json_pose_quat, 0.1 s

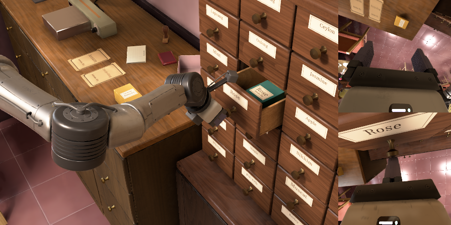R 487 -568 285, 56 -10 -82, -17 -99 0, 0. L 621 24 517, 0 0 -100, 0 -100 0, 94. Base. Camera -182 -1203 1079, 48 60 -64, 75 -66 -6
{"right": {"position": [0.487, -0.568, 0.285], "rotation": [0.027, 0.951, -0.082, 0.297], "gripper": 0.000}, "left": {"position": [0.621, 0.024, 0.517], "rotation": [0.000, -1.000, 0.000, 0.000], "gripper": 0.094}, "base": [0.000, 0.000, 0.000]}

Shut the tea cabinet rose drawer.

{"right": {"position": [0.526, -0.575, 0.286], "rotation": [0.028, 0.951, -0.082, 0.298]}}
